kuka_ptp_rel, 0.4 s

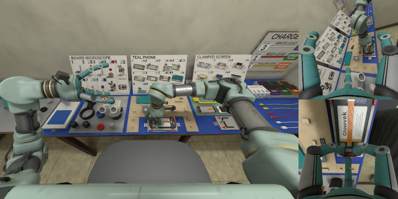R joints 79 20 -95 111 -135 103 87, 413 -40 54, 0 -1 -100, -88 47 0, 24, tips 0 -20 133, 17 10 133, -18 10 133. L joints 26 41 10 133 -106 91 -129, 405 169 331, 36 -90 -26, -92 -38 3, 142, tips 0 82 147, 71 -41 147, -71 -41 147. Torso joints 331. Base. Head 0 49. Camera 104 2 599, 66 0 -75, 0 -100 0

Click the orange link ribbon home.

R: PTP_REL {A1 1.04, A2 6.77, A3 -3.50, A4 3.56, A5 1.40, A6 -5.24, A7 -15.18}
R: GRIP(7.9)
R: SET_thumb({thumb_x 0.0, thumb_y 4.4, thumb_z 0.0})
R: SET_index({index_x -4.7, index_y -2.6, index_z 0.1})
R: SET_middle({middle_x 5.2, middle_y -2.4, middle_z 0.1})
L: PTP_REL {A1 -0.03, A2 0.01, A3 0.03, A4 -0.03, A5 0.03, A6 0.00, A7 -0.05}
